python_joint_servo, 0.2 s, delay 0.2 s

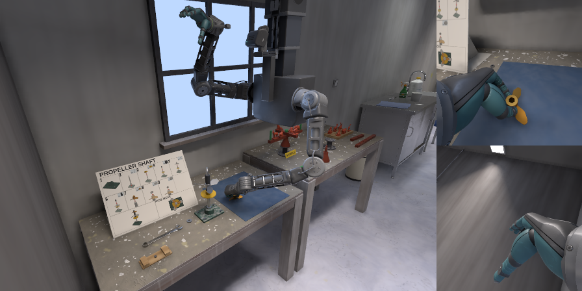R joints 97 12 -34 92 35 -76 37, 566 4 936, 70 42 -58, 56 18 81, 96, tips 15 -12 123, 21 106 124, 4 106 125, -13 107 122. L joints 20 25 -63 83 74 -44 -22, 326 -37 25, -43 -25 -87, -50 87 -1, 13, tips 15 -26 124, 15 -65 125, 7 -43 71, -10 -40 64. Torso joints 488. Base. Camera 1126 895 851, -55 -74 -37, -79 61 -3
right.servo_j([1.693, 0.201, -0.586, 1.604, 0.606, -1.324, 0.649])
right.gripper.move(0.096)
right.move_thumb(0.015, -0.012, 0.123)
right.move_index(0.021, 0.106, 0.124)
right.move_middle(0.004, 0.106, 0.125)
right.move_ring(-0.013, 0.107, 0.122)
left.servo_j([0.343, 0.432, -1.100, 1.457, 1.287, -0.760, -0.390])
left.gripper.move(0.013)
left.move_thumb(0.015, -0.026, 0.124)
left.move_index(0.015, -0.065, 0.125)
left.move_middle(0.007, -0.043, 0.071)
left.move_ring(-0.010, -0.040, 0.064)
torso.move(0.488)
base.move(0.000, 0.000, 0.000)

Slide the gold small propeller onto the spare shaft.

left.servo_j([0.352, 0.495, -1.078, 1.592, 1.232, -0.791, -0.251])
left.gripper.move(0.000)
left.move_thumb(0.016, -0.041, 0.121)
left.move_index(0.018, -0.050, 0.121)
left.move_middle(0.007, -0.043, 0.067)
left.move_ring(-0.010, -0.040, 0.059)
